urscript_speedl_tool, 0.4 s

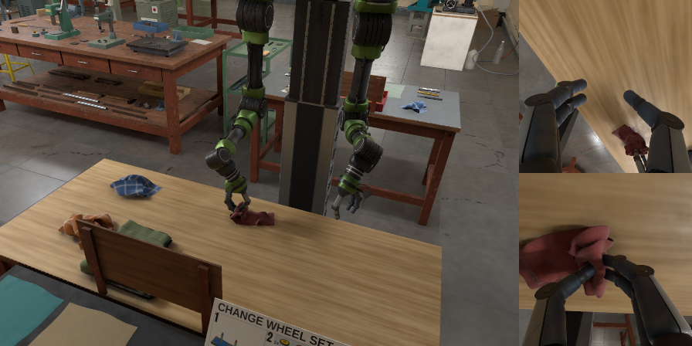R -66 993 1315, -1 100 0, -98 -1 21, 5, tips 0 -21 143, 12 1 146, -12 1 145. L 327 859 1132, 0 100 0, -78 0 -62, 52, tips 0 35 145, 12 -34 146, -12 -35 146. Base. Camera 1832, 2 53 85, 100 -3 0

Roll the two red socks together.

speedl(in_tool([-0.002, -0.021, -0.026, -0.50, 0.02, -0.08]), a=5) # right
rq_move(255) # right
set_thumb([0.000, 0.000, 0.000]) # right
set_index([0.000, 0.000, 0.000]) # right
set_middle([0.000, 0.000, 0.000]) # right
speedl(in_tool([0.000, 0.000, 0.000, 0.00, 0.00, 0.00]), a=5) # left
rq_move(150) # left
set_thumb([0.000, 0.000, 0.000]) # left
set_index([0.000, 0.000, 0.000]) # left
set_middle([0.000, 0.000, 0.000]) # left
set_base([0.000, 0.000, 0.000])
